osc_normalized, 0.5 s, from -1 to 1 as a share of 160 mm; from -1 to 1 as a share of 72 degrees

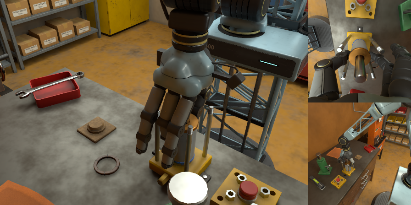R 621 119 1021, 2 1 -100, 100 -2 2, 48, tips 0 -37 175, 30 95 176, 0 35 177, -30 95 176. Base. Camera 1010 342 1398, -65 -49 -58, -61 79 0

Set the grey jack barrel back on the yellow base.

[-0.002, 0.005, 0.064, 0.000, 0.000, 0.000, 0.34, 0.000, -0.212, 0.071, 0.000, 0.000, 0.000, 0.000, 0.319, 0.140, 0.000, 0.000, 0.000, 0.000, 0.000, 0.000]
